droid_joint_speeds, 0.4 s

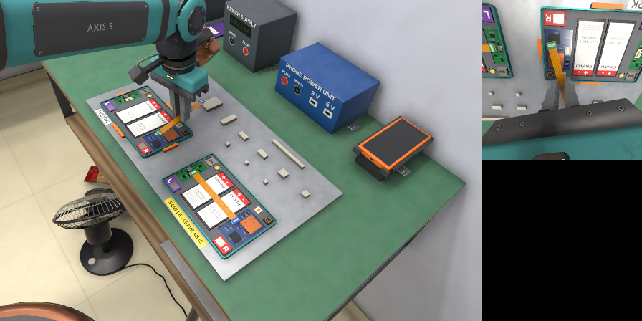R joints -38 3 106 0 71 6, 541 377 50, 0 0 -100, -54 84 0, 13. Camera 409 -185 561, 30 59 -75, 93 -37 8

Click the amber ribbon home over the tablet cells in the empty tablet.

[-0.13, -0.02, 0.03, -0.01, 0.00, 1.68, 0.90]
